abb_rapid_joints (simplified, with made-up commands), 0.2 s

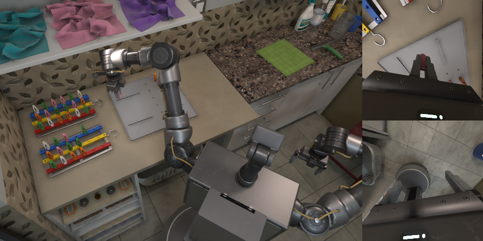R joints 113 40 -95 138 -84 19 -172, 386 -244 882, 0 0 -100, 0 -100 0, 110. L joints 139 26 87 95 63 40 -116, 250 701 975, 1 0 -100, 96 28 1, 11. Torso joints 573. Base. Camera -390 67 1977, 53 23 -81, 47 -88 6
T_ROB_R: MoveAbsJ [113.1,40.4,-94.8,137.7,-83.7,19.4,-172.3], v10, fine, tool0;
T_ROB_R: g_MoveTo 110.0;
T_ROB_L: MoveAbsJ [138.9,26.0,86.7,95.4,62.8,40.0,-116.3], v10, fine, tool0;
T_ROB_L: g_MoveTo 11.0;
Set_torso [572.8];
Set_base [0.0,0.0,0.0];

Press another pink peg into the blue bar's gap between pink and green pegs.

T_ROB_R: MoveAbsJ [113.3,40.4,-94.7,137.7,-83.8,19.6,-172.3], v10, fine, tool0;
T_ROB_L: MoveAbsJ [142.6,29.5,81.3,96.1,60.9,41.1,-114.4], v300, fine, tool0;
T_ROB_L: g_MoveTo 0.0;
Set_torso [571.6];
